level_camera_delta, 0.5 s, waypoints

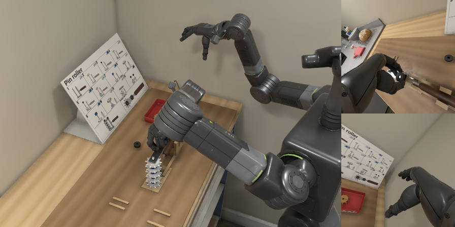R 99 769 1323, -30 92 24, -72 -38 57, 96, tips 15 -12 123, 21 106 124, 4 106 125, -13 107 122, -28 104 102. L -23 943 965, 0 100 0, 89 0 45, 20, tips 16 -30 124, 23 -65 125, 6 -64 125, -10 -40 60, -21 -39 54. Base. Camera 1100, 1 64 77, 100 -1 0

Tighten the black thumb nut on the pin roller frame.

R499500499500500500500t500500500i500500500r500500500 L499500500501621500485t500488496i499507498m500504498r500499497l500499497 B500500500
